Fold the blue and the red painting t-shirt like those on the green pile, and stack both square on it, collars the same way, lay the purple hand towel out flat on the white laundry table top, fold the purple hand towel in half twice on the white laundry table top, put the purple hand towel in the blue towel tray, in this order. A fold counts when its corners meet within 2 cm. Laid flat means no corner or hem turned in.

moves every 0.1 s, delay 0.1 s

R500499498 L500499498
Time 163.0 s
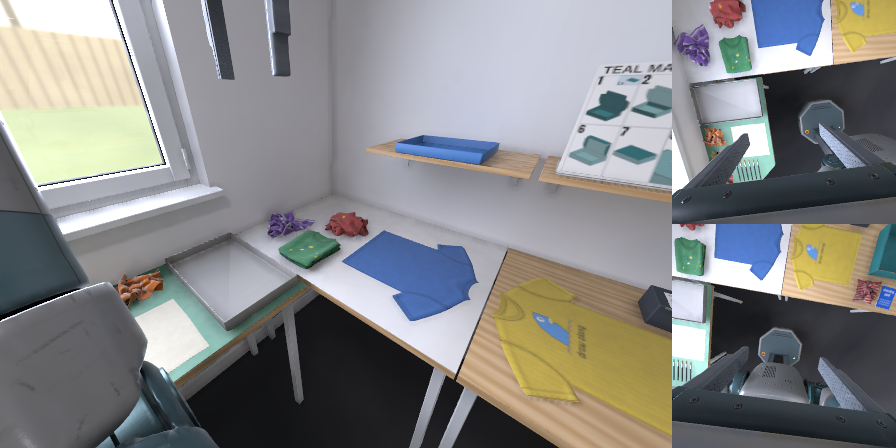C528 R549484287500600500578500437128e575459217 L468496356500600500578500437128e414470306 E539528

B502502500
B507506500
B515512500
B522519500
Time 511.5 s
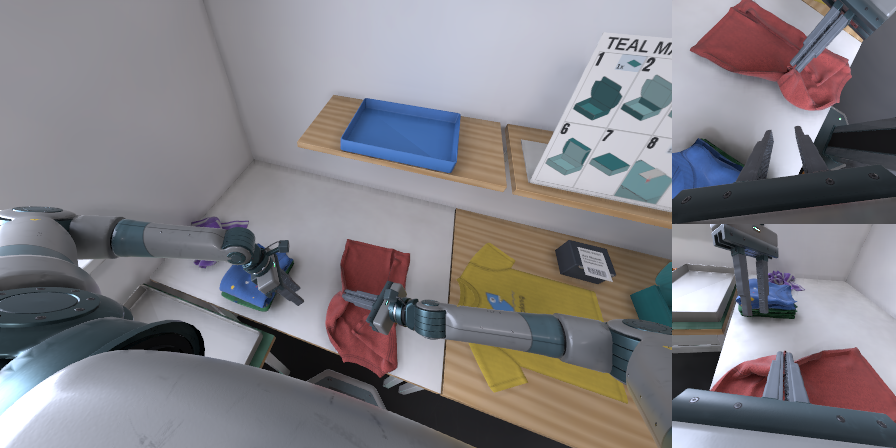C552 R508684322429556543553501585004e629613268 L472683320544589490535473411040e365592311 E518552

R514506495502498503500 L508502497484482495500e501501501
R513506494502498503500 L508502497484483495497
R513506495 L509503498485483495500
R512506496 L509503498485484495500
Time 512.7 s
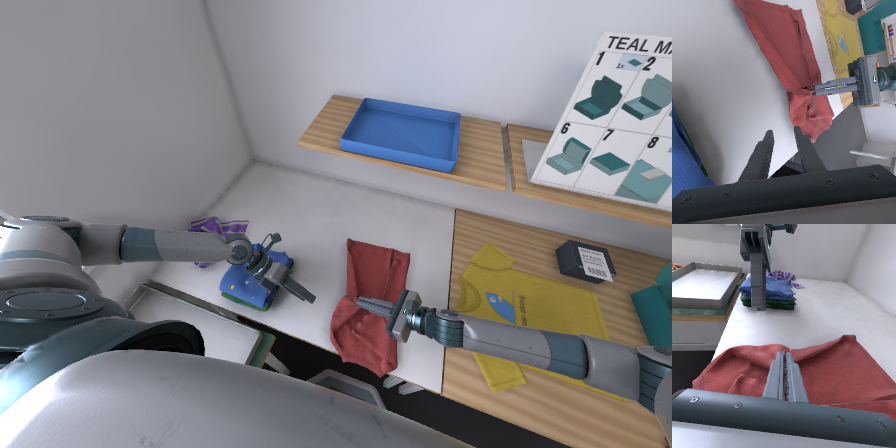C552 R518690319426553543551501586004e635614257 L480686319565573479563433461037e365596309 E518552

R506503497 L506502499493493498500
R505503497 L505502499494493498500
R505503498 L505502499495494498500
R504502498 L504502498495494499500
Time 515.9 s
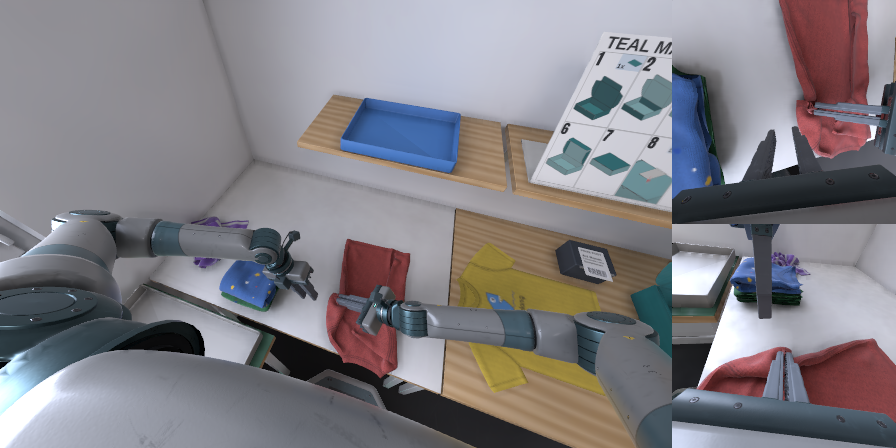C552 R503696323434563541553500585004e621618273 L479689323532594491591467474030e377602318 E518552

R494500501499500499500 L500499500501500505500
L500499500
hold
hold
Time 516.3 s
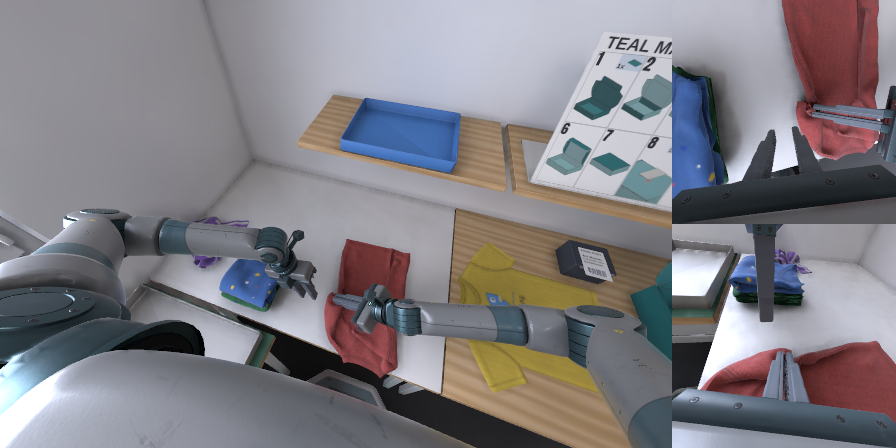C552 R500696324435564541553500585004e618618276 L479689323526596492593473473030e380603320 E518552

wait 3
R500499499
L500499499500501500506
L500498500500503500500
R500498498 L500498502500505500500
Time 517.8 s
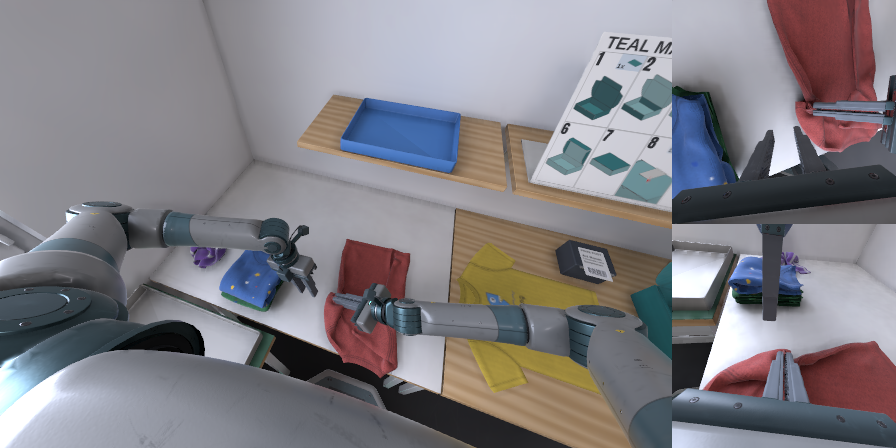C552 R500695324435564541554500584004e619617276 L478688326524596487588473460036e381600323 E518552

R501496498 L500496505499510500500
R501496498 L500496506499511500500
R501495499 L500496506499511500500
R501495499500501500500 L500496506499512500500
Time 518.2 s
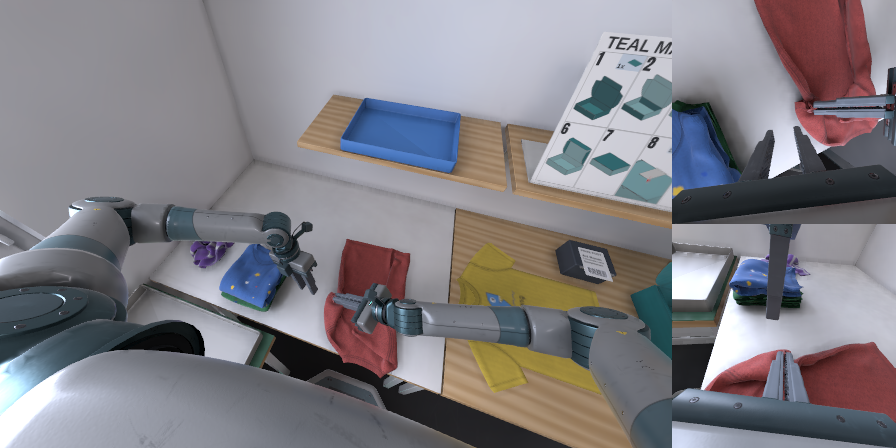C552 R500694324435564542554500584004e619618275 L478687328523596483583472451036e383599325 E518552

R501495499 L500496507499513500500
R501495499501501501500 L500495507498514500500
R501495499 L499495507498514500500
R501494499 L500495508498515500500e511493512
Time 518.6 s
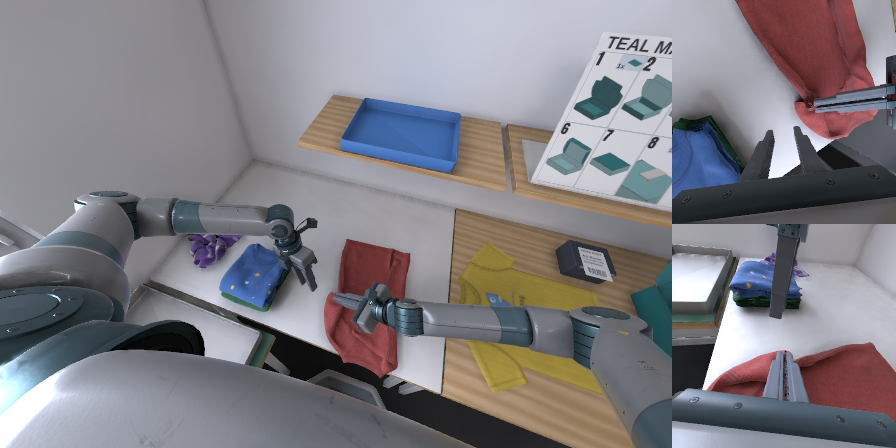C552 R500693324435563542555500584004e620617275 L478686330520596478574471440036e385598328 E518552

R502494499 L500495508498516499500
R502493499500501500500 L500495509498517500500
R502494499 L499496509498518500500
R501493499501501501500 L500496508498519500500
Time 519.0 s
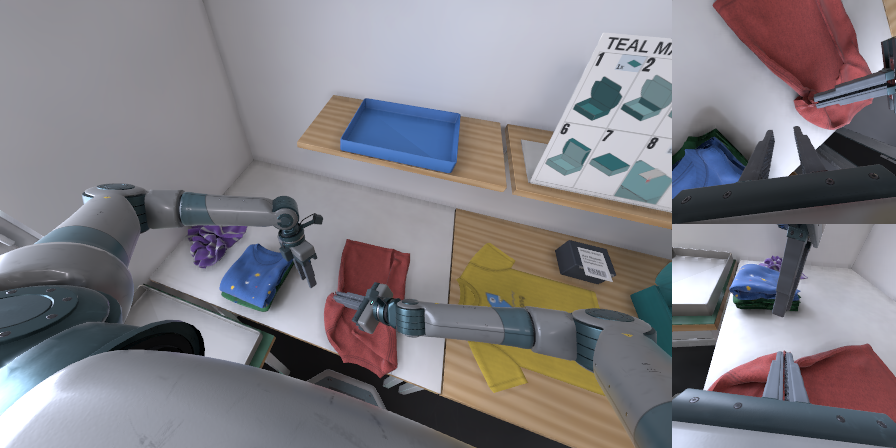C552 R501691324435563543555500584004e621617274 L478684334516595473562469428036e388596332 E518552

R501493499501501501500 L500496507498520500500
R501493498 L500496508498520500500
R501492498 L500496507498521499500
R501492498 L500497507497522499500
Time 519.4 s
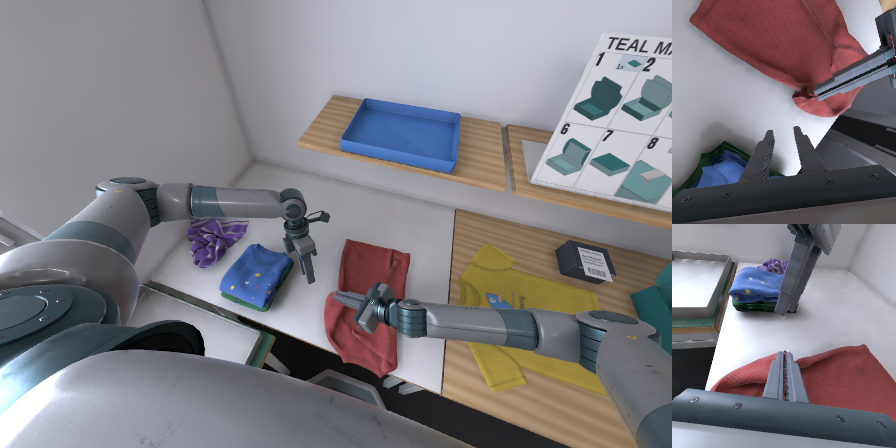C552 R501689324435562544556500583004e621617273 L478683337510594467544467417036e393595335 E518552

R501492499 L500497506497522498500
R501492499 L502497505497522496500
R501491499e503493505 L502498504496521493500
R501491498e503493505 L503498504496520490500
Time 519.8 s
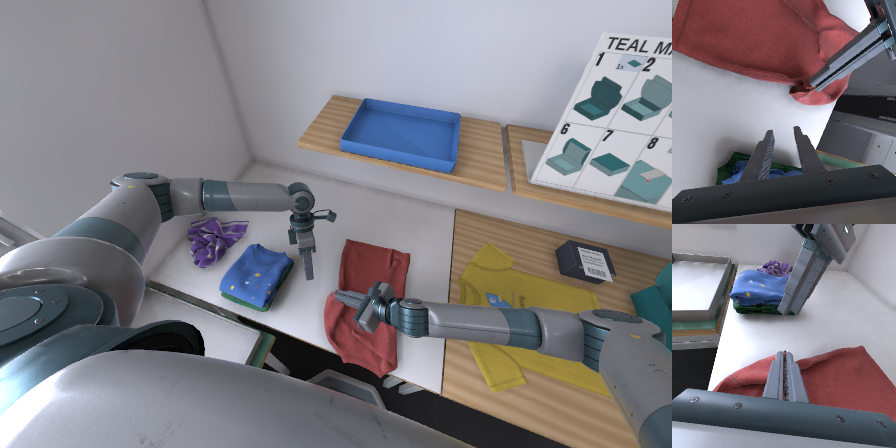C552 R501687323435562544556500583004e622616273 L478683339503593462521462410036e399595338 E518552

R501491498e503493505 L504498504495520488500
R502492498e503494504 L504498503494519487500
R502491499 L504498503494520487500
R502491499 L504498503494520486500
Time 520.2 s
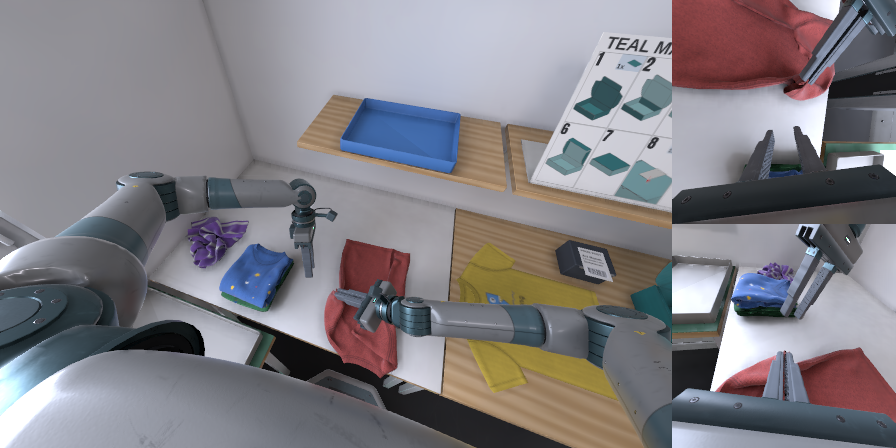C552 R502684323435562544556500583004e623614274 L479682341505590456494456410036e401595339 E518552

R501491499 L505498503494520486500
R501492498 L505499502494519487500
R500492498 L505499501494519487500
R500492498 L505499501495519487500e515504505
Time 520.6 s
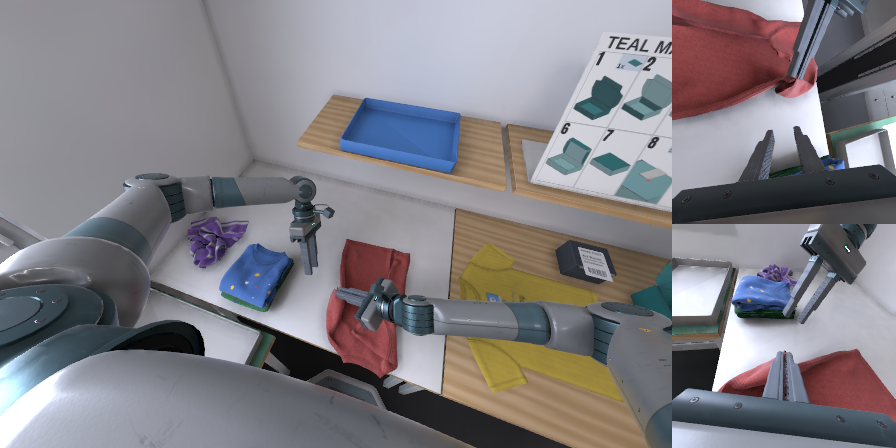C552 R502681323435562544556500583004e624612275 L480682342508585448467453418036e403597340 E518552

R500493499 L505499501495519487500
R501493499 L505499501495519487500
R500494500 L505499501495519488500
R499494499 L505499500495518488503
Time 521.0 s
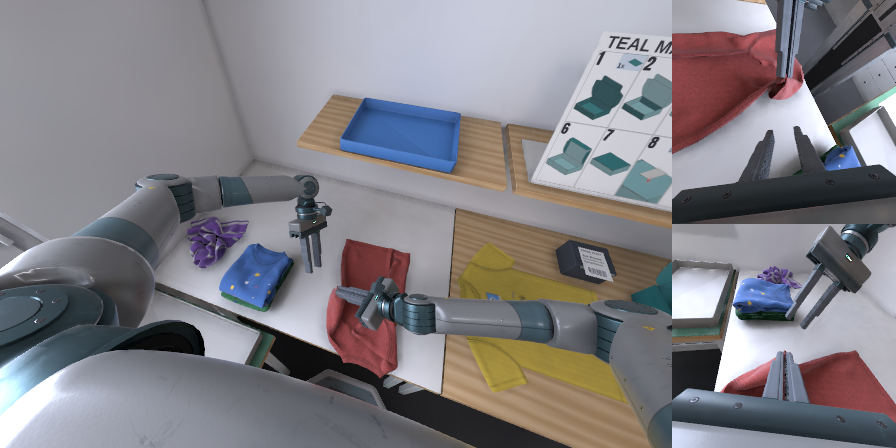C552 R502679323435562544556500583004e625611275 L482682343508580441443455431036e408598341 E518552

R497494499 L505499499495518488500
R496494499 L504499499495517489500
R496494500 L504500499495516489500
R496495500 L504500499495516490500
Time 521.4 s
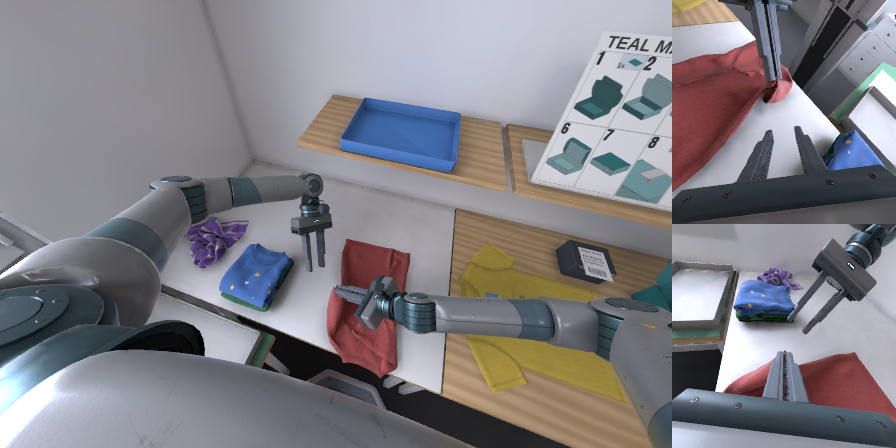C552 R501677323435562544556500583004e624611276 L483682343506575434424461448039e413601342 E518552

R495495500 L505500499495515490500
R495496500 L505500499496515491500
R495496500 L505500499496514491500
R495497500 L504500499497513491500
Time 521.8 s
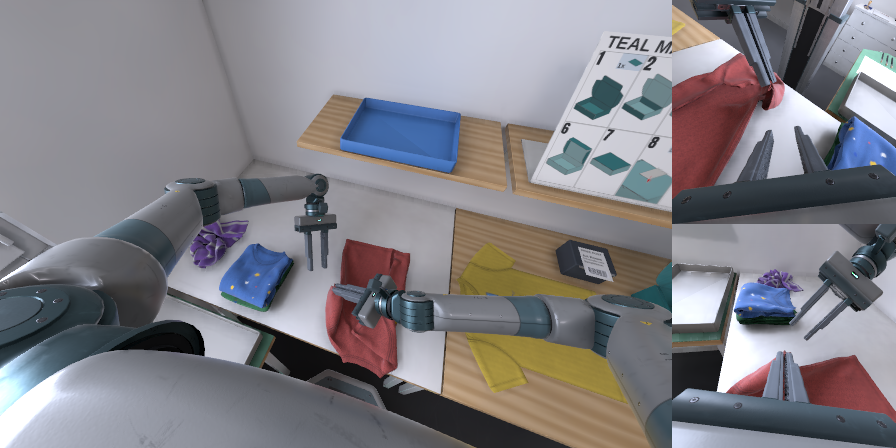C552 R500676323435562544556500583004e623610278 L485682343502571429412468465039e420603343 E518552

R495497500 L503500498497512492500
R495497500 L503501498497511492500
R496497500 L503501498497511493500
R496498500 L503501498497510493500
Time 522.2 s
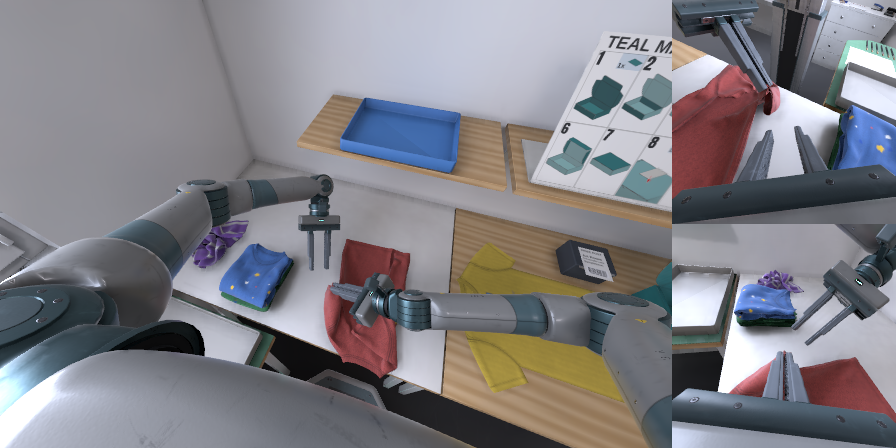C552 R498675324435562544556500583004e622611279 L486682343499568426405476480039e425604343 E518552

R497499500 L503500498497510494500
R497499500 L503500498497509494500
R497499499 L503500498498509494500e517500503
R497499499 L503500498498508495500
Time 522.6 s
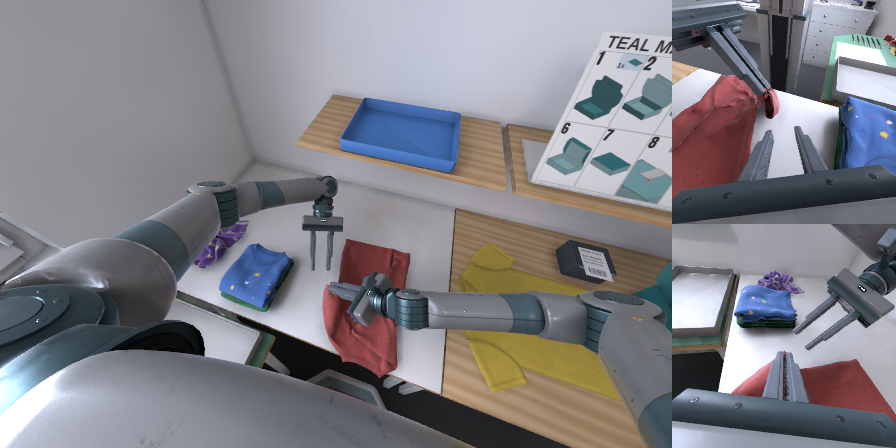C552 R497675324435562544556500583004e621611279 L487683343495565424402483492039e430606343 E518552

R497499499 L503500498498508495500
L502501498498507496500
R498499499 L502501498498506496500
R497499499 L502500498499506496500
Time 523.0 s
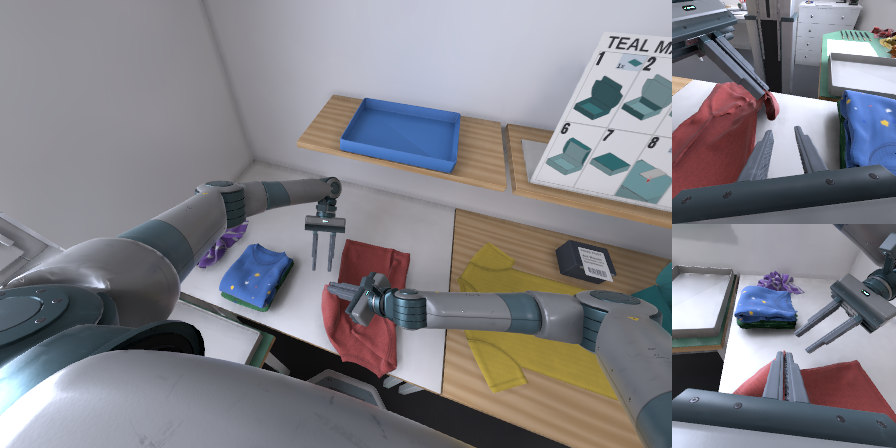C552 R496675324435562544556500583004e620611280 L488683342492563423401489502039e434606344 E518552

L502500497499506496500
R497498499 L502500498499505496500
L502500498498505497500
R498499499 L501500498499504497500
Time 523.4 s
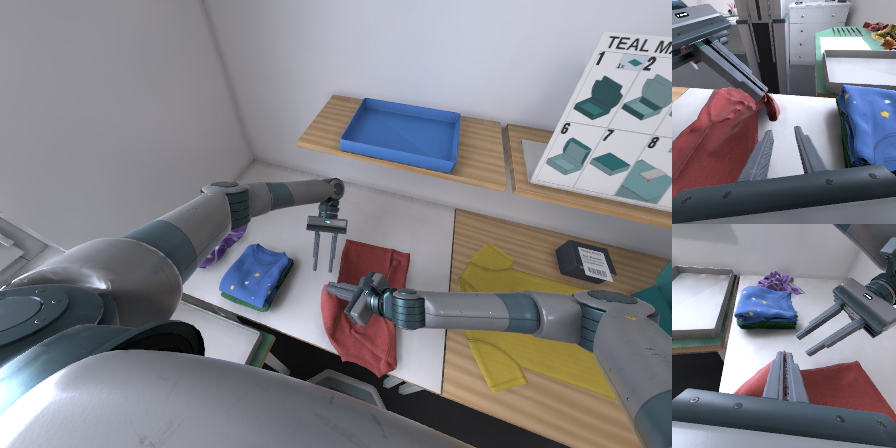C552 R495675324435562544556500583004e620612280 L489684342490563423401494509039e436606344 E518552

L501500498499503498500
hold
R499499499
hold
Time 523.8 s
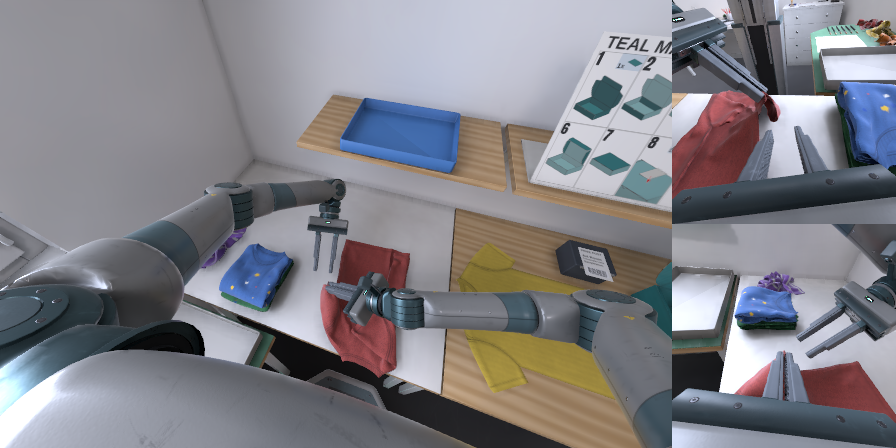C552 R495675324435562544556500583004e619612280 L489684342488562422401497512039e438607344 E518552

hold
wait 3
L501496490496504500485
L503493482491507500500e520501500
L504491474488510500500e527500501
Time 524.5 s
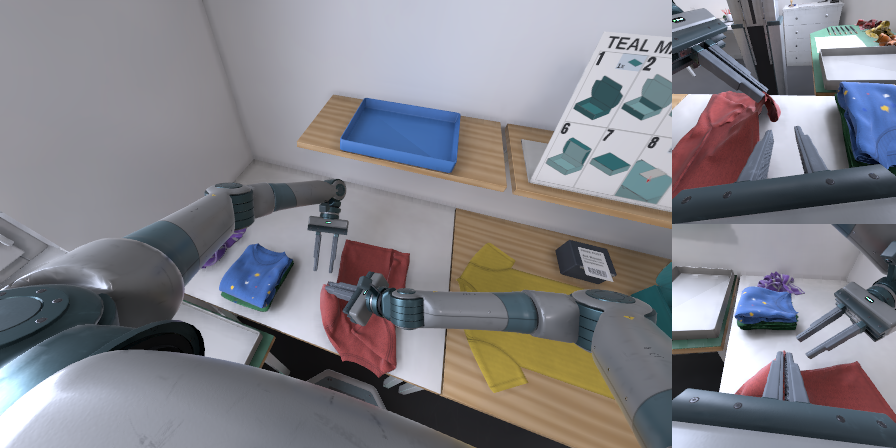C552 R495675324435562544556500583004e619612280 L489684341488561422401497513035e438607343 E518552

L504490475487510500500e528498501
L503492482491507500500e521499500
Le514500500
L500497496
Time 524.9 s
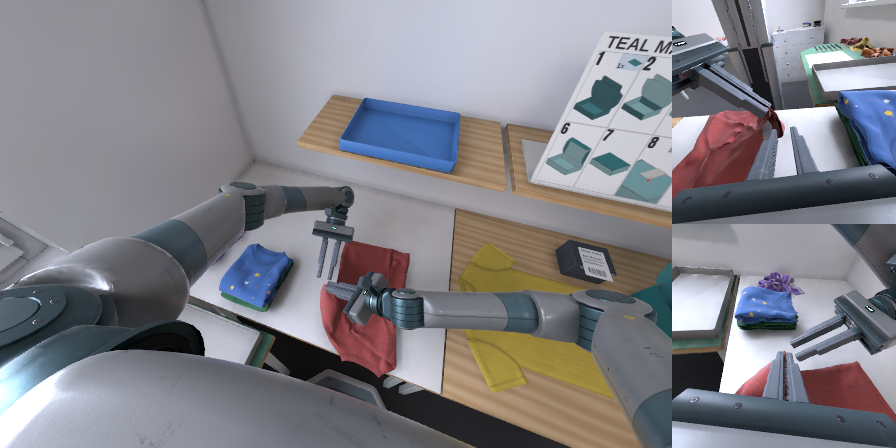C552 R495675324435562544556500583004e619612280 L490681334479550416403500524024e445607344 E518552

hold
hold
hold
hold
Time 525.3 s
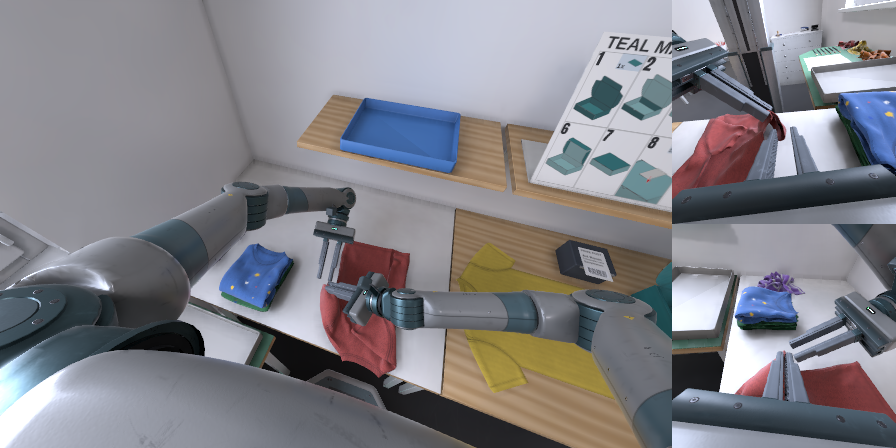C552 R495675324435562544556500583004e619612280 L490681333478549415403500525024e446607344 E518552

L499500498500500500496
L498501497
L498502495
L497502494
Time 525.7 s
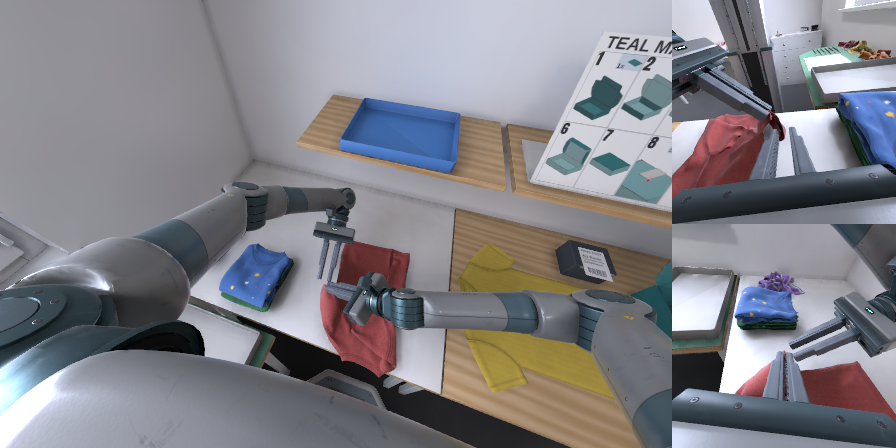C552 R495675324435562544556500583004e619612280 L490681333478549415403500525020e446607344 E518552

L497502493
L497502492
R500499499 L496503490500500500497
L496503488
